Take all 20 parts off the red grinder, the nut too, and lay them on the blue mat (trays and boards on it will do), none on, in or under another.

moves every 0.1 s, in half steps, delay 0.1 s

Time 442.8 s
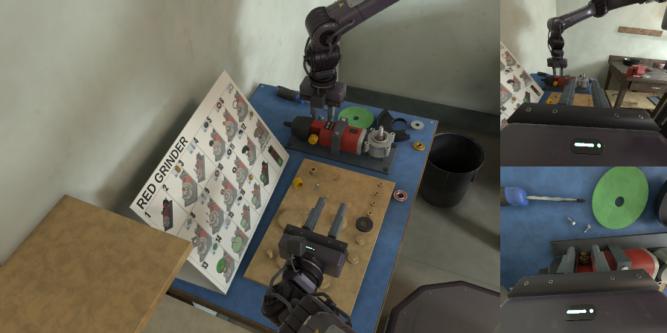C549 R526717470500600500590500457032e591610473 L519673370543500590590500457030e536615262

hold
R502498500500500500497
hold
hold
hold
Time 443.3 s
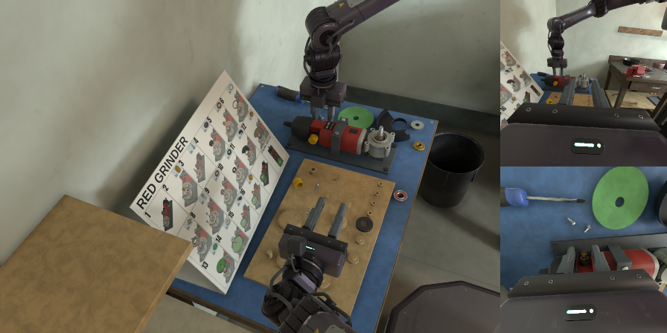C549 R525716470500600500590500457029e590610473 L519673370543500590590500457030e536615262

R502498501500500500497
hold
R502500500500500502497
hold
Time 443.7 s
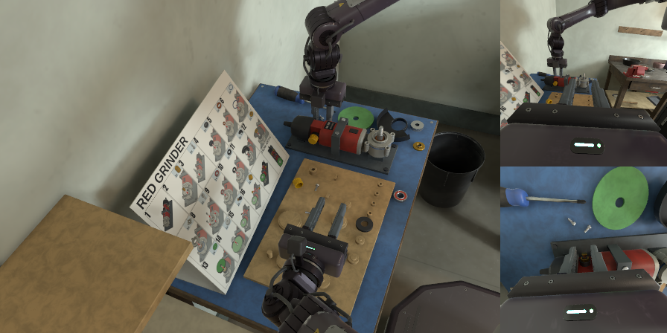C549 R525717470500600500590500457023e590610473 L519673370543500590590500457030e536615262

R504498499500500500497
hold
R502498500500500500497
hold
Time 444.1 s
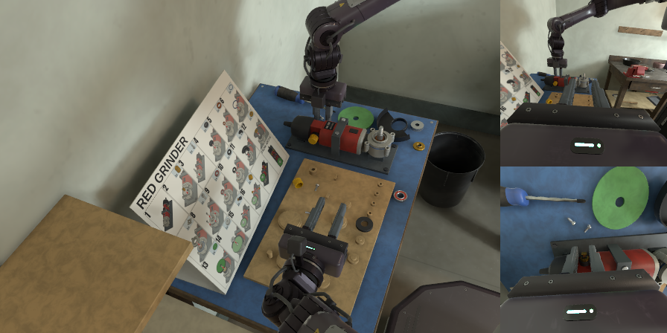C549 R525716470500600500590500457017e590610473 L519673370543500590590500457030e536615262

R504500501500500500497
hold
R502498501500500500497
R502498500
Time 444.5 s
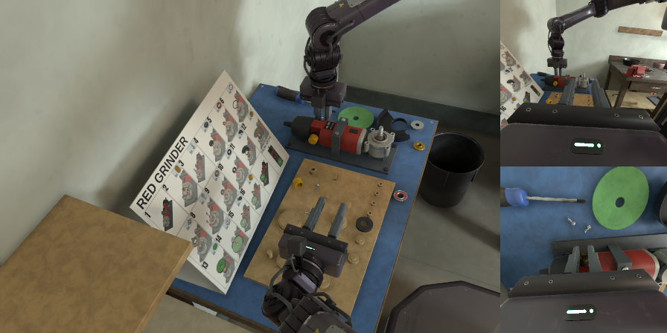C549 R525717470500600500590500457011e590610473 L519673370543500590590500457030e536615262

R502498500500500500497
hold
R502498501
R507498511
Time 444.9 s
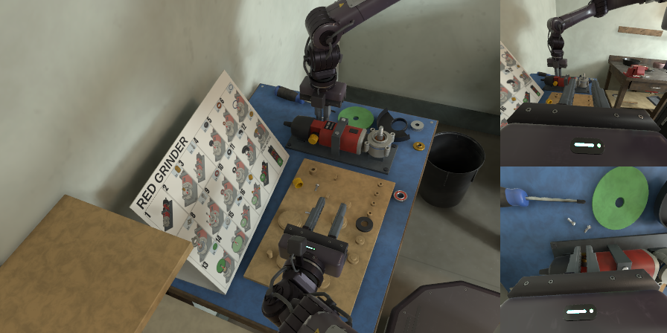C549 R526717470500600500590500457009e590610473 L519673370543500590590500457030e536615262

R512496522500500502497
R516488529
R515472525
R510440514500502500500
